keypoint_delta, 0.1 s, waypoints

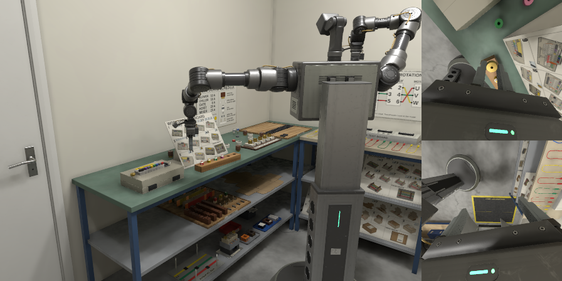R 844 103 1925, 0 100 0, 44 0 90, 110. L -117 492 1731, 0 100 0, -9 0 100, 24. Base. Camera 635, 0 25 97, 100 1 0

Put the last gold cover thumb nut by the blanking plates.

R500500500 L428500472492500473506501527 B500500500
